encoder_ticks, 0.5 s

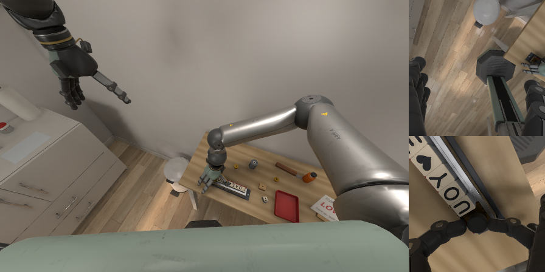R joints 81 19 -114 109 -67 -17 53, 387 -63 37, 0 0 -100, -59 81 0, 24, tips 0 -22 129, 23 87 141, 0 20 130, -23 78 146. L joints -26 142 42 104 -79 44 -131, 489 301 464, 0 0 -100, 0 -100 0, 126, tips 0 76 145, 23 -74 147, 0 -74 147, -23 -74 147. Torso joints 829. Base. Camera 130 -2 728, 61 -3 -79, -4 -100 0
2974,2262,749,3292,1285,1859,2653,24,0,-22,129,23,87,141,0,20,130,-23,78,146,1749,3663,2522,3231,1147,2547,558,126,0,76,145,23,-74,147,0,-74,147,-23,-74,147,829,0,0,2048

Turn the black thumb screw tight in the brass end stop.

2982,2246,761,3266,1277,1881,2645,24,0,-22,129,23,98,133,0,20,130,-23,97,134,1749,3663,2522,3231,1147,2547,558,126,0,76,145,23,-74,147,0,-74,147,-23,-74,147,829,0,0,2048
